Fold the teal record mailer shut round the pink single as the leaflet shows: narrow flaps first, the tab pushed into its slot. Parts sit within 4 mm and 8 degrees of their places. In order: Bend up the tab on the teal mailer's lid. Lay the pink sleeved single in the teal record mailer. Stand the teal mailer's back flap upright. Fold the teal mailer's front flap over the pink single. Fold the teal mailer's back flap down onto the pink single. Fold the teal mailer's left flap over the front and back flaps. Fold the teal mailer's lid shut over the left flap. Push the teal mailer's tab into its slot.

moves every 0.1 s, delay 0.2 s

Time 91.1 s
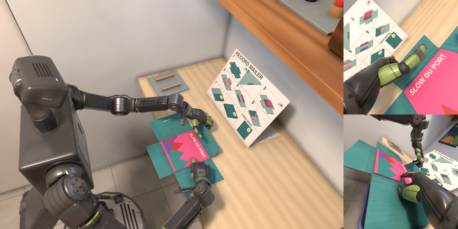C549 R525767395501593537503463593000t533578594i530614620m505540564r490538559l478537555e473732302 L530756450507600500400507494020t613453553i523419605m505416611r487422605l468431591e432733469

Ri498488504 L479498493500502492500
L479501493500501495500
L481502493
L483505494
L484508494
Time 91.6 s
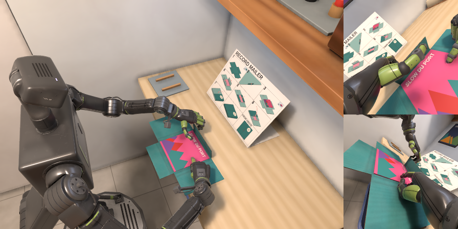C549 R524767395501593537503463593000t533578594i530612621m505540564r490538559l478537555e473732303 L521754447521598501402521498021t613453553i524418605m505416611r487422605l468431591e421740473

Ri498488504 L484512494
L486514495
Ri497487504 L489512496
L493510498
Ri498486504 L495510499m500501500
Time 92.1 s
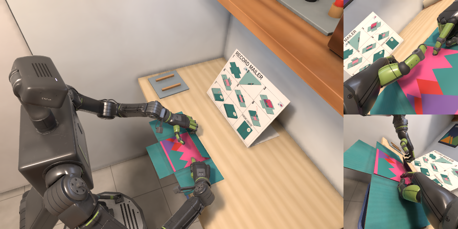C549 R524767395501593537503463593000t533578594i529612621m505540564r490538559l478537555e473732303 L513758444521598501402521498021t613453553i524418605m505416611r487422605l468431591e413744473

Ri498486504 L496510499
Ri498486504 L498507500
Ri498486504
Ri498485504 L500498500
L501491501
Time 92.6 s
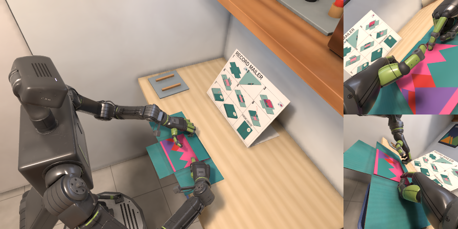C549 R524767395501593537503463593000t533578594i529611621m505540564r490538559l478537555e473732303 L511762443522598501402522498021t613453553i523419605m505414610r487422605l468431591e410746472

Ri497485504 L502484501
L501479500
L496473497e509493506
L490468492500500498500
L481469479500500494500
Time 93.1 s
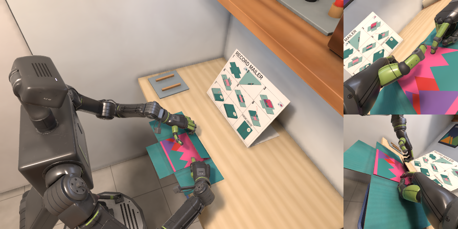C549 R524767395501593537503463593000t533578594i529610621m505540564r490538559l478537555e473732303 L511757443521598501402521498020t613453553i524419605m505416611r487422605l468431591e413744473

Ri498485504 L474473466500500490500
L468480458500500488500
L464486458501500487500
L459496462501500488500
L455504466501500490500e461518486
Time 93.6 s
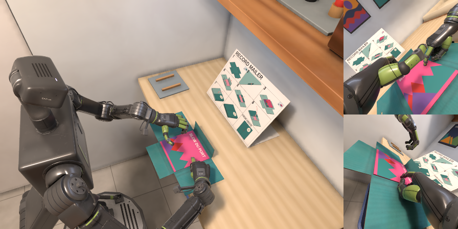C549 R524767395501593537503463593000t533578594i529610621m505540564r490538559l478537555e473732303 L501743430534594500406534498020t613453553i523419605m505416611r487422605l468431591e411747470

Ri498485505 L453510470500500491500e453515488
L455512475500500491500e450511490
Ri498484505 L471508484e466506494
L490503495e489501498
L501501500500500500500
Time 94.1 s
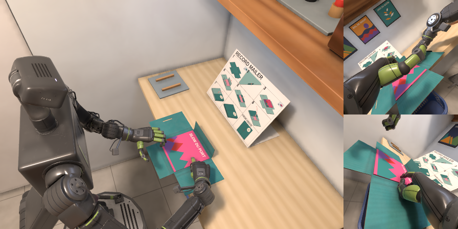C549 R524767395501593537503463593000t533578594i529611621m505540564r490538559l478537555e473732303 L477745413552586501414552498020t613453553i523419605m505416611r487422605l468431591e389756463

L502501501
hold
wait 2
Ri498484504 L501499500
hold
L501500500
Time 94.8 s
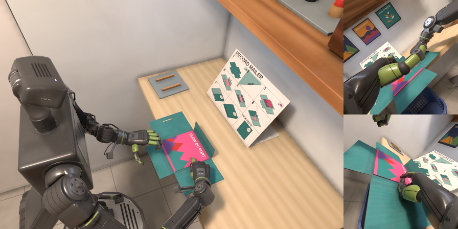C549 R524767395501593537503463593000t533578594i529610621m505540564r490538559l478537555e473732303 L475746412553585501415553498020t613453553i523420605m505416611r487422605l468431591e386756462

hold
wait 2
Lt499502503i499499502
Lt495518524i498494511m500509497r500505499l500501500
Lt478536547i495485519m500524489r501520491l501507497
Lt451545557i494482516m501536473r502533476l506522487
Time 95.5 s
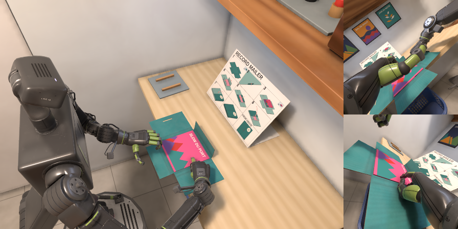C549 R524767395501593537503463593000t533578594i529610621m505540564r490538559l478537555e473732303 L475746412553585501415553498020t612453554i523419605m505416611r487422605l468431591e386756462

Lt421540547i494486508m501529471r503531466l509527477
Lt428525525r502518472l512519474
Lt453512507i498496499l508507484
Lt483504500m500502494r501501494
Ri497485503 Lt490501500l501500496
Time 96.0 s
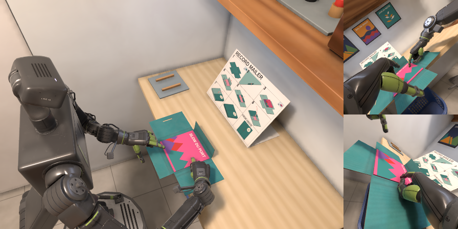C549 R524767395501593537503463593000t533578594i529610621m505540564r490538559l478537555e473732303 L475746412553585501415553498068t538508623i516397625m506454580r489458573l477459569e386756462

L500502500t494486501i500511500r500500498l500500497
L501508500i500511500
Ri498484504 L501512499500499500500t499485501i500511500
Ri498485504 L501513499t500496500i500501500
L501513499t500486500i500512500m500500498r500500498l501500498
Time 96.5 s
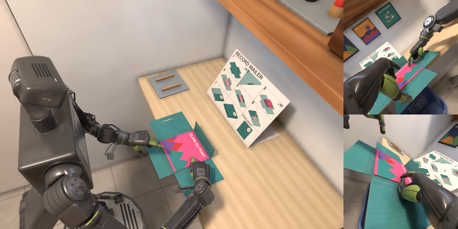C549 R524767395501593537503463593000t533578594i528610621m505540564r490538559l478537555e473732303 L476747412553585501415553498054t515502624i515407626m506456574r490460566l478460560e385756462

L502513499t500494500i500506500m500500499r500500499l501500500
Ri498485505 L502513499t500484499i501516499m500500498r500500498l500500498
Ri498484505 L501513499500499500500t500504500i500496500m500500501r500500501l500501501
Ri498483505 L501513500t500505500
Ri498484505 L502513500e497499502
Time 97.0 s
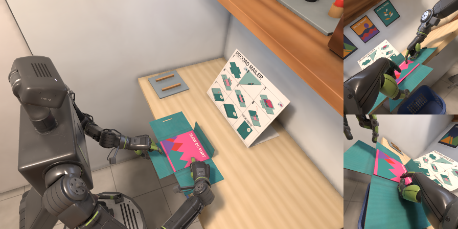C549 R524767395501593537503463593000t533578594i528610621m505540564r490538559l478537555e473732303 L476754411553585501415553498035t515488624i515419625m506456573r490460565l479460559e381756462

L502512500r500500501e499499502
L504511501500499500500
L507509502
L511505504
Ri499485504 L513501506
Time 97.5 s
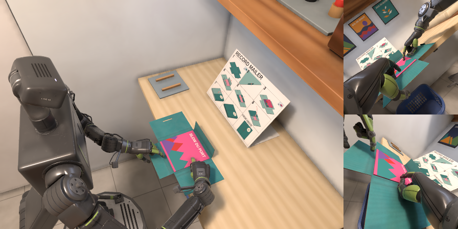C549 R524767395501593537503463593000t533578594i529610622m505540564r490538559l478537555e473732303 L478761411553585502415553496042t515492624i515414626m506456574r490460566l479461560e379756462

L513499506
L510496504
L506490503
L502485502t499497500
Ri499485503 L501482501t499496500
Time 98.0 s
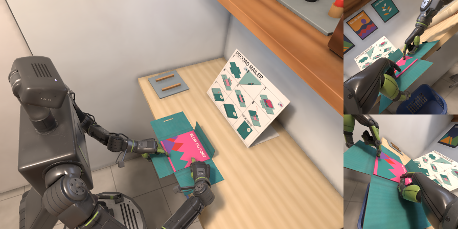C549 R524767395501593537503463593000t533578594i529609622m505540564r490538559l478537555e473732303 L483762413553585502415553496045t516495624i515414626m506456574r490460566l479461560e383756463

Ri499486503 L502479501t499496500e513498502
L504477502t499496501
L507478503
L510480505
L512482506
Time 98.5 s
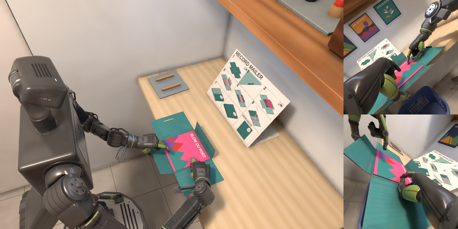C549 R524767395501593537503463593000t533578594i529609621m505540564r490538559l478537555e473732303 L485753414553585502415553496044t515494624i515414626m506456574r490460566l479461560e389755463

L515484507t500497500
L518488508t499496499
L520491509
L520495509t499495499
L520499509
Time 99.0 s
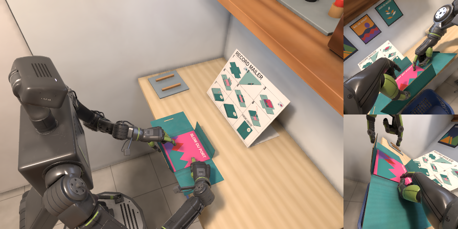C549 R524767395501593537503463593000t533578594i529609621m505540564r490538559l478537555e473732303 L492745417553585502415553496044t515495625i515414626m506456574r490460566l479461560e398754463

Ri499486504 L519502509t500495500
L518504509e509495507
L516508508
L515512507t499496500
L513514506
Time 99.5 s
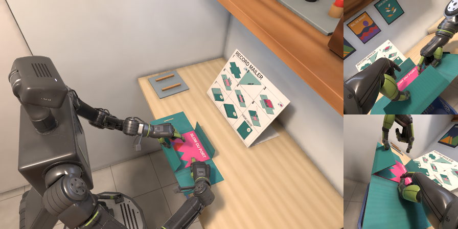C549 R525767395501593537503463593000t533578594i529610621m505540564r490538559l478537555e473732303 L503745421553585502415553496043t515493624i515414626m506456574r490460566l479461560e405751465

L509515505
L506513503
L503511502
Ri499486505 L501509500t499500501
L500508500t499501501
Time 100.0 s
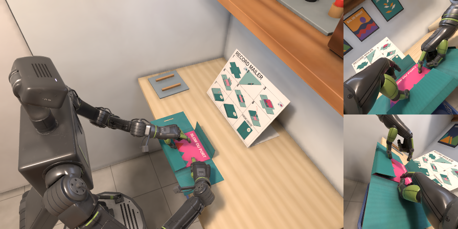C549 R525767395501593537503463593000t533578594i529610621m505540564r490538559l478537555e473732303 L509751424553585502415553496039t515490624i515414626m506456574r490460566l479461560e406751466

L500505500t499503501
Ri499487504 Lt499504500
Ri499486504 Lt500505500
Lt500506500
Lt501507500
R498505500 Lt501508500
R498502502i500486503 Lt501509499
R499497503 Lt501509499
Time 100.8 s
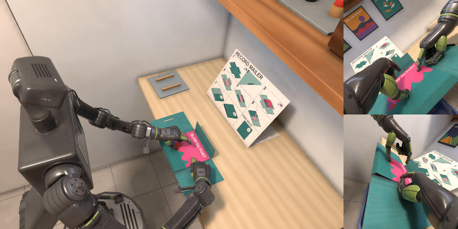C549 R525767395501593537503463593000t533578594i528610622m505540564r490538559l478537555e473732303 L509754424553585502415553496038t515488625i515414626m506456574r490460566l479461560e405752465

R499491502497499500500 Lt501510499
R500482502498502500500 Lt501510500
R501472503499507501500 Lt501510500
R503471506501511503500i500508498e506489493 Lt502511500
R505477508502515504500i500511497e504492496
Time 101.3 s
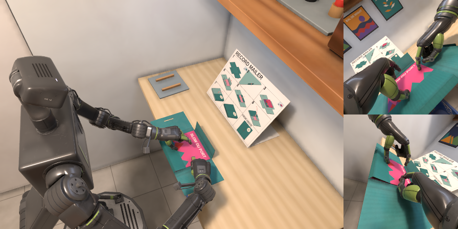C549 R525763396501594535504465593000t533578594i528597625m505540564r490538559l478537555e475731303 L510754424553585502415553496040t515490624i515414626m506456574r490460566l479461560e405752466

R506483509502517505500i500511497
R505485510503518505500i500507498 Lt502511499
R505486511503518505500
R505486510503518504500 Lt501511499
R506486510503518504500 Lt502511500
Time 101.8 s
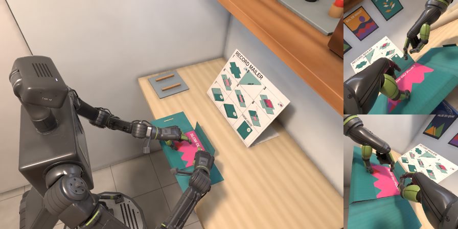C549 R528751400504592538532463587000t533578594i529608622m505540564r490538559l478537555e476727301 L510753424553585502415553496041t516491624i515414626m506456574r490460566l479461560e405751466

R506486510502518505500
R505486511502518505500
R506486510503518505500
R506487510503518505500 Lt501511499
R505486510502518505500
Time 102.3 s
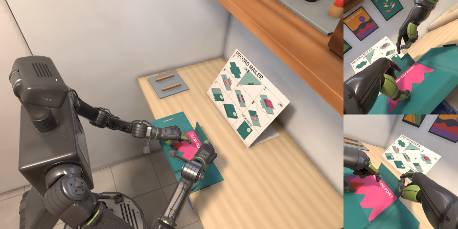C549 R532744406509591540561463570000t533578594i529610621m505540564r490538559l478537555e476730306 L510753424553585502415553496041t516491624i515414626m506456574r490460566l479461560e405751466

R504489508501515503500
R502494504501508501500
R499498501
Lt501511499
hold
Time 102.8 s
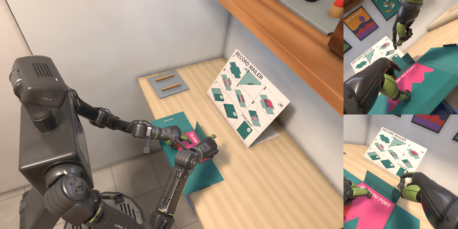C549 R535739410514590541580465549000t533578594i529610621m505540564r490538559l478537555e476734315 L510753425553585502415553496041t516491624i515414626m506456574r490460566l479461560e405751466

Rt500498502 Lt502511499
Rt499484516i496499501m500500502 Lt503510499
Rt494457530i491498502m501501505r500500502l501500501
Rt489431528i490496502m501501506r500501505l501501503 Lt503509499
Rt486428514i492496502m501502507
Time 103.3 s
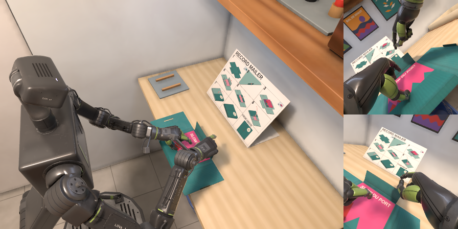C549 R535739410514590541580465549000t532570604i526610622m505540565r490538559l478537555e476734315 L510754425553585502415553496041t516492624i515414626m506456574r490460566l479461560e405751466

Rt487448500i495497501m500502505l501500502 Lt503508499
Rt492473496m500502504l500500501 Lt503507499
Rr500501501l500500501 Lt503506499
Rr500501501
R500503501500501501500r500501501l501501501
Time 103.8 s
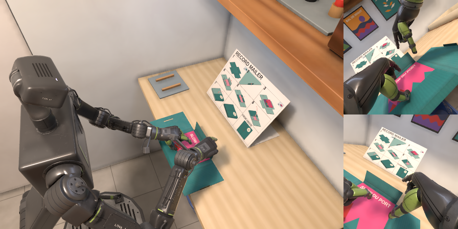C549 R535739410514590541580465549070t516489624i516606624m506543574r490538564l479538558e476734315 L510754425553585502415553496042t517492622i515414626m506456574r490460566l479461560e404751466

R500511504501502503500r500501501
R500518506502503504500r500501501l500501501 Lt503505500
R501519507503504504500r500501501
R500519505503505505500
R498519503502504506500r500500501
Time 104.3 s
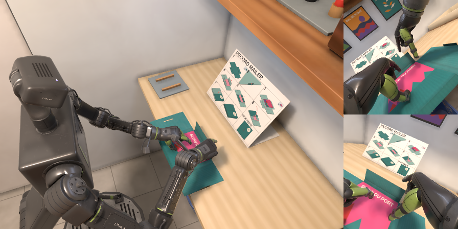C549 R535745412511590542583468546072t515488623i516606624m506543574r490540565l479539559e475736317 L510754425553585502415553496042t518492622i515414626m506456574r490460566l479461560e404751466

R495515500500503506500 Lt503504500
R491509497499501504500
R488503495500500502500
R487502494500500502500
R487501494499500502500
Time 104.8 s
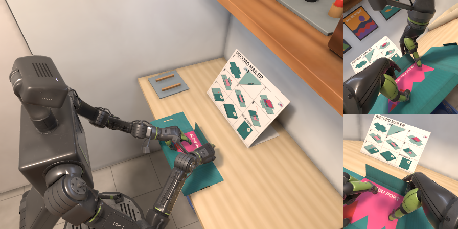C549 R533752412505590543588475541072t515488623i516606624m506543574r490540566l478539560e471740319 L510754425553585502415553496041t518492622i515414626m506456574r490460566l479461560e404751466

R487501494 Lt502503501
R487502494499500502500i499499500
R487502495498500503500
R488502495498500504500
R489503495498500505500
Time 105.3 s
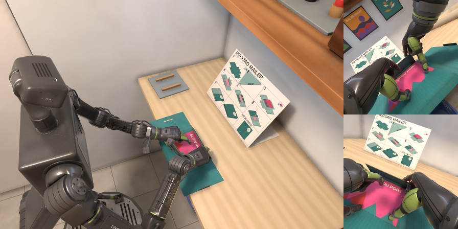C549 R526754409502591542589479541072t515488623i515606624m506543574r490540566l478539560e468742316 L509754425553585502415553496041t518491623i515414626m506456574r490460566l479461560e404751466

R491505496497500507500 Lt502504500
R493505497496500508500i500498501
R495504498496500508500
R497503499496500507500i500497501
R498502500497499506500 Lt502503501
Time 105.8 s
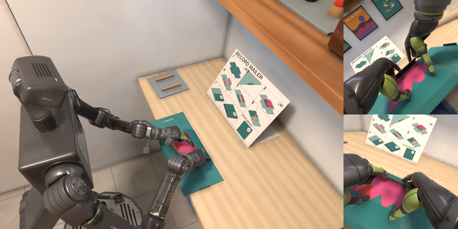C549 R521756407492592538591491541073t515488623i515607623m506543574r490540566l478539560e469741315 L509754425553585502415553496041t518491623i515414626m506456574r490460566l479461560e404751466

R499502500498499504500i500497501
R499501500498500502500
R499501500 Lt501503500
hold
R499501500500500501500i500496501 Lt501504500
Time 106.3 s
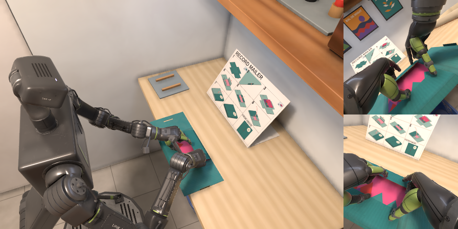C549 R520757407486593534591499542072t515488623i515606623m506543574r490540566l478539560e471740317 L509754424553585502415553496040t518490623i515414626m506456574r490460566l479461560e405751466

hold
Rt499493498i500512495 Lt501504501
Ri501514493
Ri501515493 Lt500505501
hold
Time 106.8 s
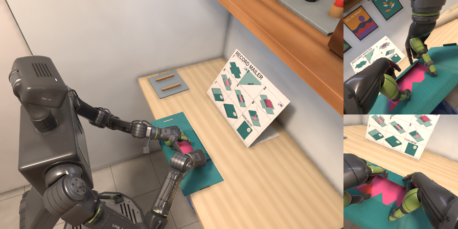C549 R520757407485593534591499542078t515485622i516612621m506543574r490540566l478539560e471740317 L509754424553585502415553496040t518490624i515414626m506456574r490460566l479461560e405751466

Ri500507496
Ri499500500
Ri499494503 Lt500506500
Ri499491505
Lt500507500
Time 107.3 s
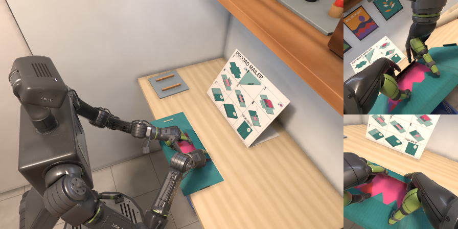C549 R520757407485593534591500542087t514481620i516622616m506543574r490540566l478539560e471740317 L509754424553585502415553496040t518490624i515414626m506456574r490460566l479461560e405751466

Ri500490504
Ri500489505
Lt500507500
Lt500508500
hold
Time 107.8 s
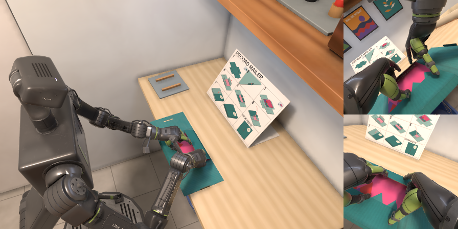C549 R520757407485593534591499542082t514481620i516613620m506543574r490540566l478539560e471740317 L509754424553585502415553496041t518491624i515414626m506456574r490460566l479461560e405751466

Lt499501500i500503500
R498501500 L499498500t497490500i500511500
R499503500 L498491501t497489500i500511500
L496484512498501505500t498490500i500512500
L491482526495502512500t499491500i500513500
